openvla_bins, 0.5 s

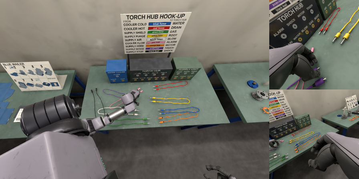R 351 396 467, -58 0 82, 67 -58 47, 22, tips 15 28 124, 22 66 125, 5 66 125, -11 40 66, -27 38 60. L 17 82 917, 7 48 87, -44 80 -41, 23, tips 15 -28 125, 22 -65 125, 5 -66 125, -11 -40 66, -27 -38 59. Base. Head 58 62. Camera 876, 0 -47 -88

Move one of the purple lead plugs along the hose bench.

128 128 128 128 128 128 59 128 128 128 128 128 128 128 128 128 128 128 128 128 128 128 121 129 137 128 131 132 61 128 128 128 128 128 128 128 128 128 128 128 128 128 128 128 128 128 128 128 128
